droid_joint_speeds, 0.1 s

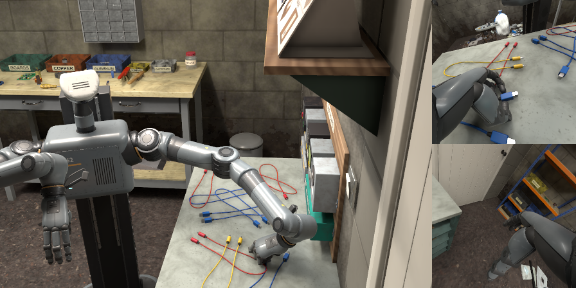R joints 80 58 -48 112 -113 96 -115, 503 -50 202, 0 0 -100, 100 0 0, 96, tips 17 -13 122, 29 106 123, 6 107 125, -18 107 121. L joints 55 73 -60 49 117 -111 -98, 447 549 -1, -39 14 -91, 11 99 10, 9, tips 18 -28 108, 26 -64 109, 6 -44 75, -13 -40 67. Torso joints 563. Base. Camera 1569 189 1002, -88 16 -45, 19 98 -3

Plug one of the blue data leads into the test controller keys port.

[0.00, 0.00, 0.00, 0.00, 0.00, 0.00, 0.00, 0.00, 0.000, 0.000, 0.000, 0.000, 0.000, 0.000, 0.000, 0.000, 0.000, 0.000, 0.000, 0.000, 0.00, 0.00, 0.00, 0.00, 0.00, 0.00, 0.00, 0.98, 0.000, 0.000, 0.000, 0.000, 0.000, 0.000, 0.000, 0.000, 0.000, 0.000, 0.000, 0.000, 0.000, 0.000, 0.000, 0.00]
